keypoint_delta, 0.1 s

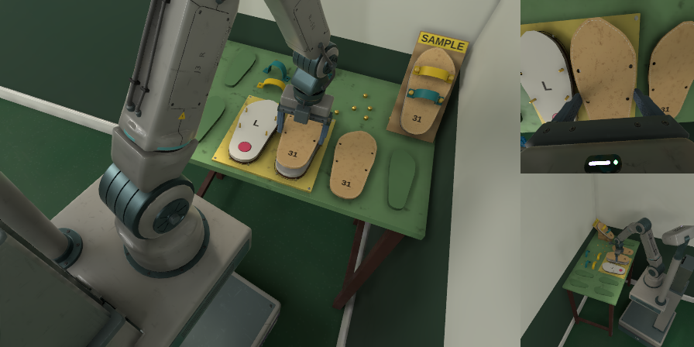R 122 638 576, 1 100 0, 94 -1 -35, 95. Base. Camera 700, 3 82 58, 100 -3 0

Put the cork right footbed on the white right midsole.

R501501500507501497491501503 B500500500
